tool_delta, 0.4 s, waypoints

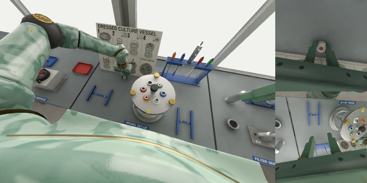R 306 222 102, -23 97 7, -97 -23 -1, 34. L -95 547 417, 0 100 -1, -96 0 30, 25. Base. Head 15 62. Camera 1385, 0 88 48, 100 0 0

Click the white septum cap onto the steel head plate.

R500500500 L502497349500500500475 B500500500 E500500
